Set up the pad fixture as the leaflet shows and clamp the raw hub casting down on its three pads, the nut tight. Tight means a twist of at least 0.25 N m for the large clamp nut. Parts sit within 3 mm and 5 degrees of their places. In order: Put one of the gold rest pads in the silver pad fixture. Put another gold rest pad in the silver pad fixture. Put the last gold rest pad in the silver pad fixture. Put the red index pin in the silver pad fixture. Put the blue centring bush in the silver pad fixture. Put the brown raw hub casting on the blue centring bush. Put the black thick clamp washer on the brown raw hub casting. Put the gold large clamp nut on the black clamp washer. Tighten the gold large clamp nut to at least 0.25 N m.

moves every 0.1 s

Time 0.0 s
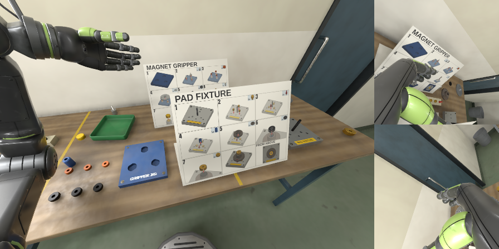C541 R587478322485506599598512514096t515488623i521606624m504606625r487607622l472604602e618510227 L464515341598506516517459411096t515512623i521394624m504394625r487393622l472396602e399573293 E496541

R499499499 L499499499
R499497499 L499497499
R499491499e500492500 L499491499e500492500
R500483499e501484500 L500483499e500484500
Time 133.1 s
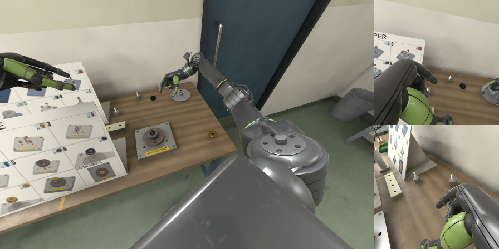C551 R475602387464568436413500549042t515508625i515587626m507544574r490540566l479539560e549580341 L419547325557568546563500422040t515491624i515415625m506457574r490460566l478461559e378549221 E461551

Rt500483500i500517499
Rt500482498i500516498
hold
hold
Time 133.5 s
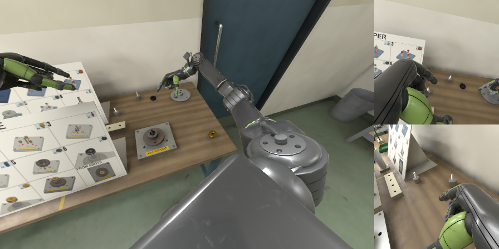C551 R475602387464568436413500549069t515490624i515605624m507544574r490540566l479539560e549580341 L419547325557568546563500422040t515491624i515415625m506457574r490460566l478461559e378549221 E461551

hold
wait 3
R499499498503501499500t500511502i500495502
R498499499505503497500t500516500i500489501
R496500500508504495500t500516497i500489501
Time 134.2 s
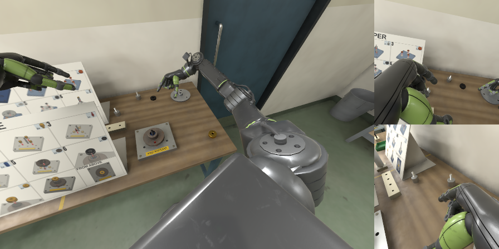C551 R474602387464571440414500551060t515497624i515600625m507544574r490540566l479539560e551580341 L419547325557568546563500422040t515491624i515415625m506457574r490460566l478461559e378549221 E461551

R493502502510505494500t500512492i500488496
R490506504512506493500t500512485i500488488
R487509506513507492500i500487485
R484510508513507491500t500505500i500493497r500500499l500500499
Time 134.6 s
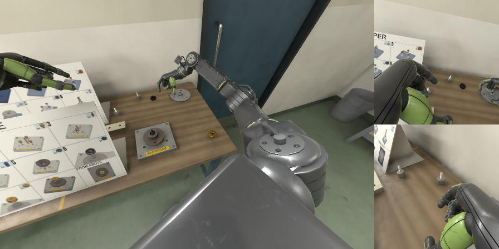C551 R470606390469584456419500558034t516514611i515582615m507544574r490540566l479539560e552580341 L419547325557568546563500422040t515491624i515415625m506457574r490460566l478461559e378549221 E461551

R482511510512507491500t500500498i500498495r500501500l501500500
R481512511512507491500t499500497i501499495
R480514512513507491500t500500494r500500501
R477516514513507490500
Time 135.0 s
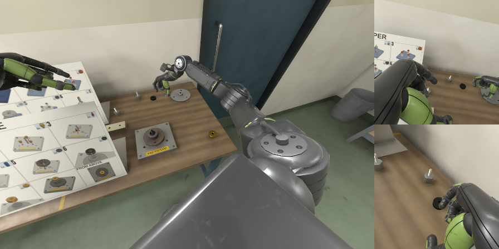C551 R463612397478594474425500567031t515515608i516578608m507544574r490541566l479539560e546579342 L419547325557568546563500422040t515491624i515415625m506457574r490460566l478461559e378549221 E461551

R474519516512507490500
R474519516511507490500
R476518515510507490500
R481514512509506492500
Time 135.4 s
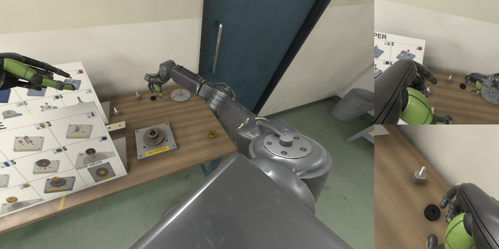C551 R452621405491599491433500574031t515515607i516579608m507544574r490540567l479539560e531578342 L419547325557568546563500422040t515491624i515415625m506457574r490460566l478461559e378549221 E461551

R486510509507504493500
R492505505505503494500
R496501501504503496500
R500500499503502498500
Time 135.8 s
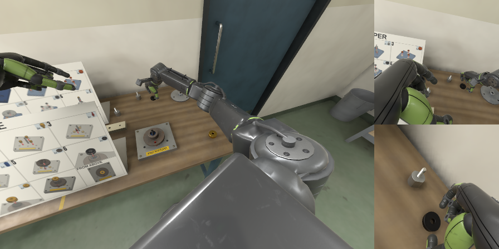C551 R449624408500600499437500577031t515515607i516579608m507544574r490540567l479539560e523577341 L419547325557568546563500422040t515491624i515415625m506457574r490460566l478461559e378549221 E461551

hold
R501499499
hold
R500500499
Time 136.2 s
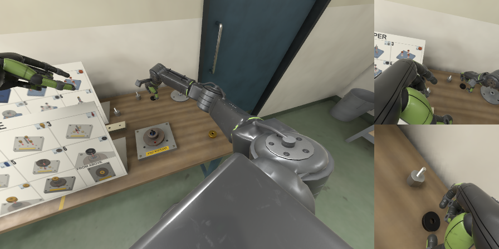C551 R448625409500600500437500578031t515515607i516579608m507544574r490540567l479539560e523577341 L419547325557568546563500422040t515491624i515415625m506457574r490460566l478461559e378549221 E461551

R500506502
R500512504
R500513504
R502511502
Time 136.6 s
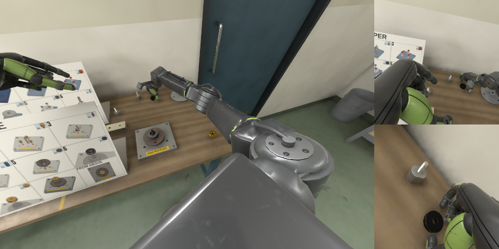C551 R448629410500600500437500578031t515515607i516579608m507544574r490540567l479539560e520578340 L419547325557568546563500422040t515491624i515415625m506457574r490460566l478461559e378549221 E461551

R502509500
R501506499
R501502498
hold
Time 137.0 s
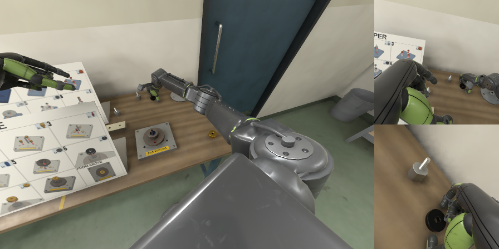C551 R448631411500600500437500578031t515515607i516579608m507544574r490540567l479539560e519579340 L419546325557568546563500422040t515491624i515415625m506457574r490460566l478461559e378549222 E461551

hold
Rt501500500
Rt501504500i500495500
Rt501505499
hold
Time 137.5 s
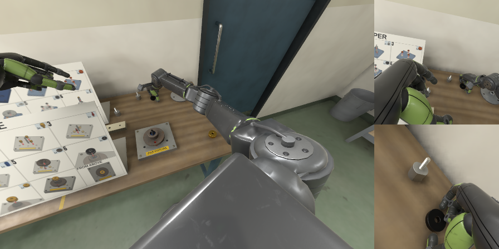C551 R448632411500600500437500578027t515518607i516575608m507544574r490540567l479539560e519579340 L419547325557568546563500422040t515491624i515415625m506457574r490460566l478461559e378549222 E461551

Rt502505500i501495500
Rt501503500
Ri501495500
Rt500498500i500499500
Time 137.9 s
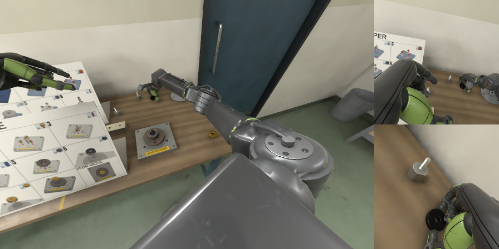C551 R448632411500600501437499578021t516521606i517571608m507544574r490540567l479539560e519579340 L419547325557568546563500422040t515491624i515415625m506457574r490460566l478461559e378549222 E461551

Rt500500499i500498499m500500499r500500498l500500499
Rt500502499i500497499m500500497r500500497l500500497
R502497498
R502493498t500503500i500496500m500500497r500500497l500500497 L501499499
R501490499m500500497r500500497l500500497
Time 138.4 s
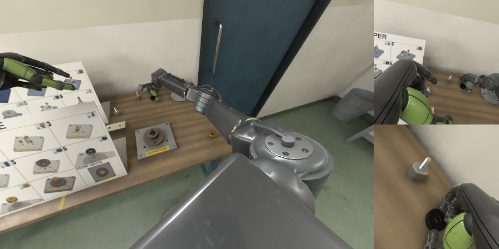C551 R449631411500600500437500578020t516522606i517571607m507544571r490540563l479539557e520579340 L419547325557568546563500422040t515491624i515415625m506457574r490460566l478461559e378549221 E461551

R501488498500499500500t500501500i500497500m500500497
R502488493500496500500m500500497r500501498l500501499
R503489486500492500500m500500499e513498504
R505489474500489500500
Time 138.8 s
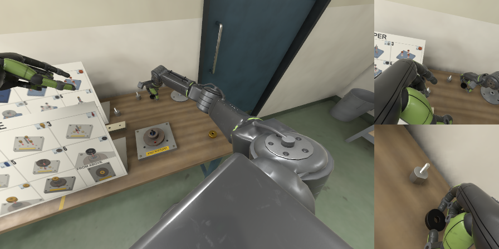C551 R449627409500600500434500575020t517522607i517571608m507544567r491540561l479540555e524578341 L419547325557568546563500422040t515491624i515415625m506457574r490460566l478461559e378549221 E461551

R508488462500487500500t500502499i501496498r499501499
R510488454499485500500t500503499i501495498m500500499l500501499
R511487451499484500500t500504499r499501498
R511486449499483500500i501495499m500500498r500501498l500501498
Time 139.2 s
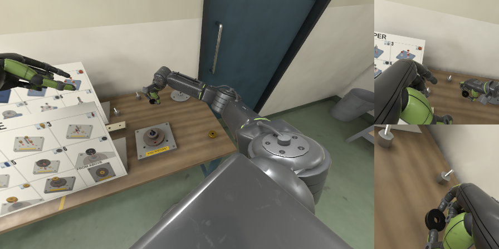C551 R452622390500600501418500557020t517522607i517570608m507544567r490542559l478541554e540581342 L419547325557568546563500422040t515491624i515415625m506457574r490460566l478461559e378549221 E461551

R511486449499483500500
R510485450499483500500m500500498
R511484451499482500500r500500499e521494500
R511484451499482500500
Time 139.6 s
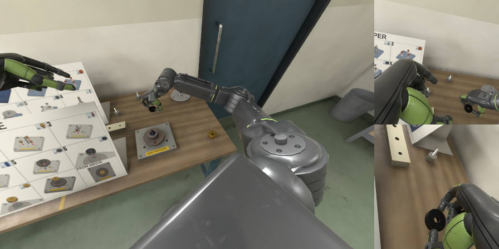C551 R457616369500600501406500534020t517522607i517570608m507544565r490542558l478541552e552580341 L419547325557568546563500422040t515491624i515415625m506457574r490460566l478461559e378549222 E461551

R511484451499482500500
R511484450499482500500
R510485451499482500500
R509488454499484500500
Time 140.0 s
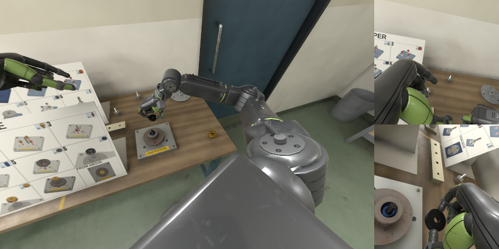C551 R461610348500600501400500508020t517522607i517570608m507544564r490542557l478541552e558578340 L419547325557568546563500422040t515491624i515415625m506457574r490460566l478461559e378549222 E461551

R508490457499486500500
R506493463500488500500
R504496471500490499500
R503499481499492499500
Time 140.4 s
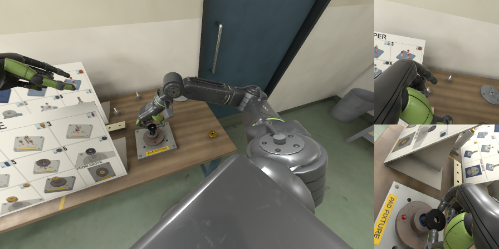C551 R463608332500600501401500490020t517522607i517570608m507544564r490542557l478541552e560578340 L419547325557568546563500422040t515491624i515415625m506457574r490460566l478461559e378549222 E461551

R501499489499494500500
hold
R500499498
hold
hold
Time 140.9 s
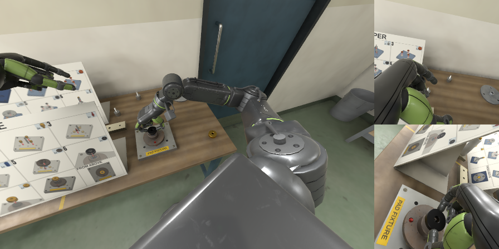C551 R464608329500600500401500484020t517522607i517570608m507544564r490542557l478541552e559578340 L419547325557568546563500422040t515491624i515415625m506457574r490460566l478461559e378549222 E461551

hold
hold
R501499500
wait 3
R499499501
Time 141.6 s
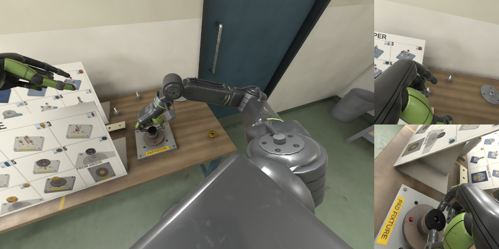C551 R464608330500600500401500485020t517522607i517570608m507544564r490542557l478541552e560578340 L419547325557568546563500422040t515491624i515415625m506457574r490460566l478461559e378549222 E461551

R498500502499500500500
R498500502
R498500502499500501500
R498500502499500501500
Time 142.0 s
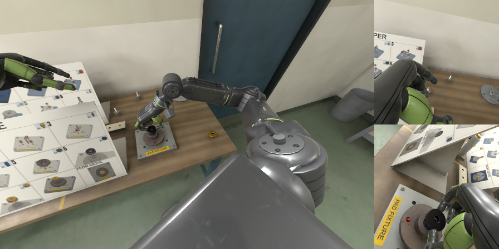C551 R463609331499600498401499485020t517522607i517570608m507544564r490542557l478541552e559579340 L419547325557568546563500422040t515491624i515415625m506457574r490460566l478461559e378549222 E461551

R498501502
hold
R500500500
R500502499
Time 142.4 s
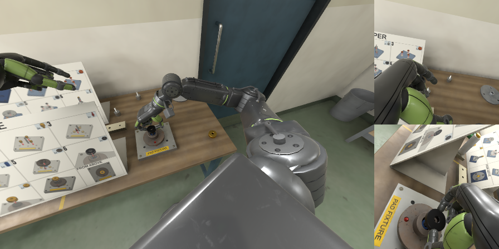C551 R462609332499600498401499484020t517522607i517570608m507544564r490542557l478541552e559579340 L419547325557568546563500422040t515491624i515415625m506457574r490460566l478461559e378549222 E461551

R500504499
R500505499
R501506499
R501506499
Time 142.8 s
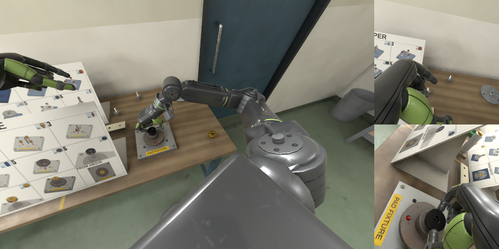C551 R462612332500600498401499484020t517522607i517570608m507544564r490542557l478541552e559580339 L419547325557568546563500422040t515491624i515415625m506457574r490460566l478461559e378549222 E461551

R500505499
R500505499
R500504498
hold
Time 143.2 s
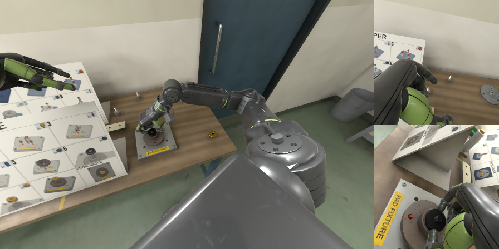C551 R462615332500600498401499484020t517522607i517570608m507544564r490542557l478541552e559581339 L419547325557568546563500422040t515491624i515415625m506457574r490460566l478461559e378549222 E461551

R501499499
hold
hold
hold
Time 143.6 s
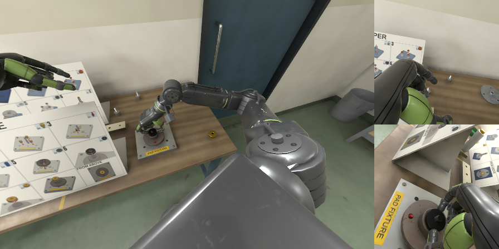C551 R462615332499600498401499484020t517522607i517570608m507544564r490542557l478541552e559581339 L419547325557568546563500422040t515491624i515415625m506457574r490460566l478461559e378549222 E461551

Re496510497
R500498499e493522492
R500499499e490528489
Re488529487
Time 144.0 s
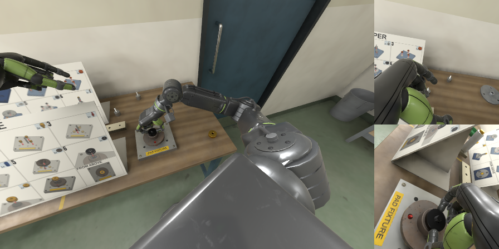C551 R462614332499600498401499484020t517522607i517570608m507544564r490542557l478541552e557589336 L419547325557568546563500422040t515491624i515415625m506457574r490460566l478461559e378549222 E461551

R500499499500500500500e486530485
Re484530483
Re481529482
R500498500e479528481
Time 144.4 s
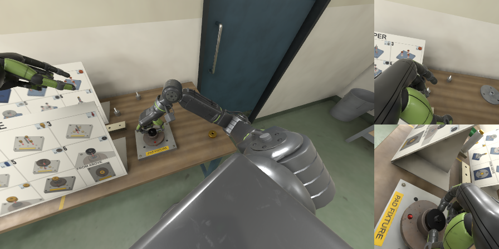C551 R462615332499600497401499484020t517522607i517570608m507544564r490542557l478541552e551602329 L419547325557568546563500422040t515491624i515415625m506457574r490460566l478461559e378549222 E461551

Re477526480
Re479521482
hold
R501499499
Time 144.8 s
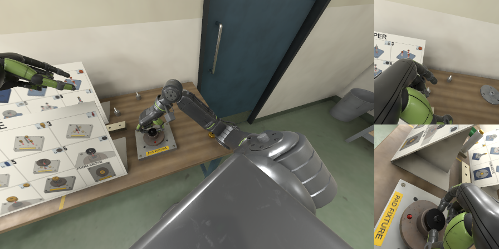C551 R462615332499600497401499484020t517522607i517570608m507544564r490542557l478541552e544610322 L419547326557568546563500422040t515491624i515415625m506457574r490460566l478461559e378549222 E461551

hold
hold
R500499499500501500500
Rt501503500i500496500
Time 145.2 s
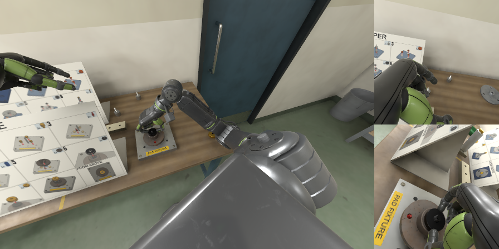C551 R462615332500600497401499485020t517522607i517570608m507544564r490542557l478541552e544610322 L419547325557568546563500422040t515491624i515415625m506457574r490460566l478461559e378549222 E461551

Rt502498508i498504510m500500501
Rt500487516i497519517m500500505r500500502l501499501
Rt498475516i497530514m500500506r500499504l501499503
Rt498470510i500526506m500500506l500499503
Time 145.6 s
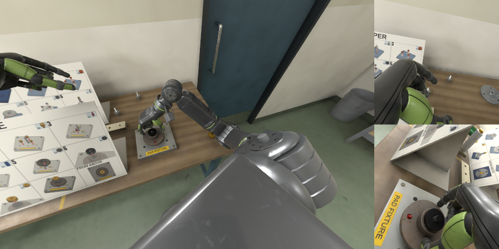C551 R462614332500600497401499485041t517510622i514589625m507544569r490542559l479540554e543610322 L419547326557568546563500422040t515491624i515415625m506457574r490460566l478461559e378549222 E461551

Rt499479501m500500506r500499506l501498504
Ri501507498r500499505
Rt499495499r500499503l501499503
Rr500500502
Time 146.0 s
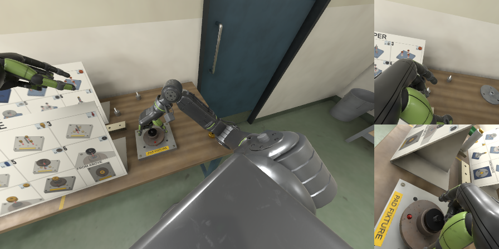C551 R462615332500600497401499485071t515488623i515604624m507544574r490540565l479538558e544610322 L419547325557568546563500422040t515491624i515415625m506457574r490460566l478461559e378549222 E461551

Rl500500501
Rl500500501
R502494500t500517501i500488501
R504485500
R512476502i500487501
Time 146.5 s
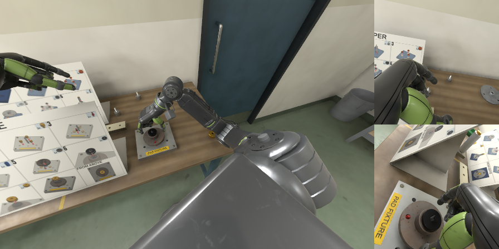C551 R463611332500600497401499485051t515503624i515593625m507544574r490540566l479538559e543609323 L419547325557568546563500422040t515491624i515415625m506457574r490460566l478461559e378549222 E461551

R522472505t500512500i500488500
R533475507t500508500i500489500e526482513
R542481507t500507500i500496500e539483509
R549490507t500501500i501500500e544489498
